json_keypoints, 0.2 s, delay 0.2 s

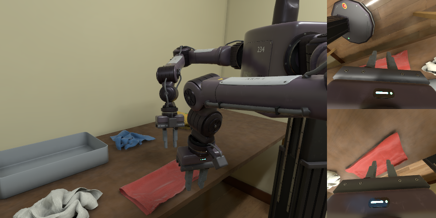R 391 -124 915, -3 18 -98, -99 -15 0, 28. L 359 156 915, 2 -18 -98, 99 16 -1, 28. Base. Camera 510 679 1271, -11 -96 -25, -99 10 2
{"right": {"points": [393.5, -145.5, 1032.8, 414.4, -119.9, 915.0, 366.6, -127.4, 914.8]}, "left": {"points": [356.8, 178.3, 1033.2, 382.6, 160.2, 915.0, 335.2, 152.5, 915.6]}, "base": [0.0, 0.0, 0.000]}

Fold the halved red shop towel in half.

{"right": {"points": [465.4, -89.5, 1017.9, 485.8, -63.2, 899.4, 434.7, -81.4, 899.0]}, "left": {"points": [406.8, 154.6, 1017.7, 436.2, 146.2, 898.8, 387.4, 128.4, 899.4]}, "base": [0.1, 0.0, 0.000]}
